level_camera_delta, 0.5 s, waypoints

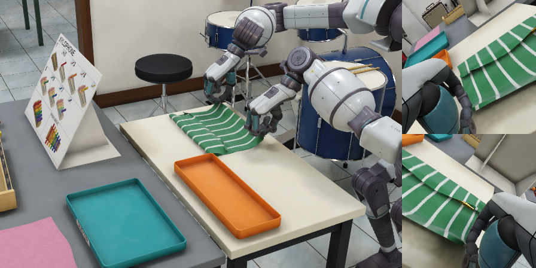R 74 782 1749, 0 100 0, -89 0 -45, 0, tips 23 48 134, 28 64 136, 9 54 85. L 198 783 1506, 0 100 0, 89 0 46, 0, tips 24 -50 133, 28 -65 136, 9 -54 85. Base. Camera 815, 1 46 89, 100 -2 0

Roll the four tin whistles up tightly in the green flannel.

R478483492500500500501t505523485i505479484m500501494 L477483493500500500501t504478485i505521484m500499494
